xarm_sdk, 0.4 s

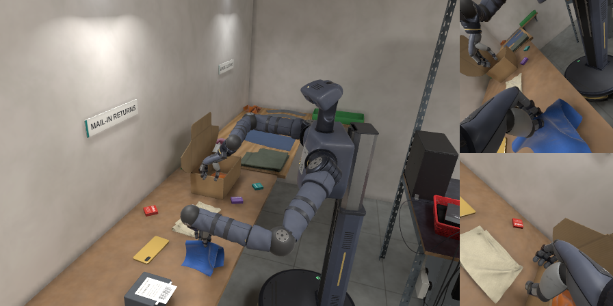R 546 -29 973, 2 0 -100, 99 -13 2, 40, tips 15 19 124, 21 75 125, 4 74 125, -12 75 121, -27 76 110. L 495 338 886, 0 -2 -100, 19 98 -2, 0, tips 15 -37 125, 22 -51 126, 3 -52 126, -13 -47 122, -28 -49 109. Base. Camera 305 1367 1742, 10 -91 -41, -99 -12 3
right.set_servo_cartesian([546.5, -29.2, 973.1, 178.9, 0.1, 82.4])
right.set_gripper_position(355)
right.move_thumb(14.9, 19.3, 124.1)
right.move_index(20.7, 74.6, 125.2)
right.move_middle(4.1, 74.3, 125.4)
right.move_ring(-12.4, 75.0, 121.5)
right.move_little(-27.3, 76.3, 109.6)
left.set_servo_cartesian([495.0, 337.6, 886.4, -179.0, 0.1, 169.1])
left.set_gripper_position(0)
left.move_thumb(14.8, -37.1, 125.0)
left.move_index(21.5, -51.2, 125.9)
left.move_middle(2.8, -51.8, 125.8)
left.move_ring(-12.8, -46.8, 121.5)
left.move_little(-27.9, -49.3, 108.9)
base.move(0.0, 0.0, 0.0)

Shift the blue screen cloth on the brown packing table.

right.set_servo_cartesian([546.5, -29.3, 973.0, 178.9, 0.1, 82.4])
right.set_gripper_position(358)
right.move_thumb(15.0, 19.8, 124.3)
right.move_middle(4.1, 74.3, 125.3)
right.move_ring(-12.4, 75.1, 121.5)
right.move_little(-27.2, 76.5, 109.6)
left.set_servo_cartesian([489.3, 312.2, 877.8, -179.0, 0.1, 169.1])
left.move_thumb(18.8, -70.6, 109.2)
left.move_index(18.8, -31.2, 116.9)
left.move_middle(4.8, -42.5, 121.0)
left.move_ring(-12.8, -46.7, 121.5)
left.move_little(-27.9, -49.2, 109.0)
